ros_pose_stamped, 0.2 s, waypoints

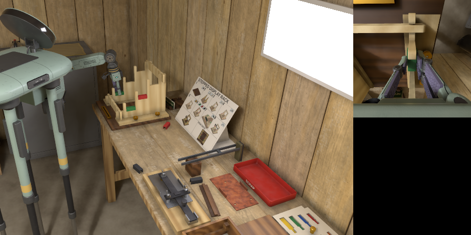R 715 -77 100, 13 -10 -99, 64 77 0, 21. Base. Camera -982 -1281 1051, 80 37 -48, 44 -90 4
pose: {position: {x: 0.7146, y: -0.0769, z: 0.0996}, orientation: {x: 0.338, y: 0.938, z: -0.027, w: 0.078}}
gripper: {position: 0.0213}
base: {forward: 0.0000, left: 0.0000, turn_left: 0.000}

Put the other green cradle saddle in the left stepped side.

pose: {position: {x: 0.7146, y: -0.0769, z: 0.0976}, orientation: {x: 0.338, y: 0.938, z: -0.027, w: 0.075}}
gripper: {position: 0.0325}
base: {forward: 0.0000, left: -0.0001, turn_left: 0.000}
